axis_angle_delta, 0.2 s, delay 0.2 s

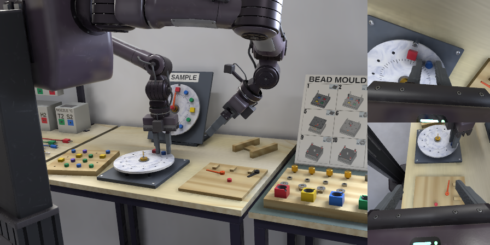R 411 -189 189, -28 64 -72, 92 40 0, 110. L 422 80 55, 0 0 -100, 55 -84 0, 26. Base. Camera -530 -1083 571, 65 71 -27, 73 -68 -7

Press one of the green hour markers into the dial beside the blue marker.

right position: 0.0 0.0 0.0; rotation: -0.95 0.30 0.11 0.1
left position: -0.7 0.5 2.4; rotation: 0.08 0.11 0.99 0.6
base: 0.0 0.0 0.0
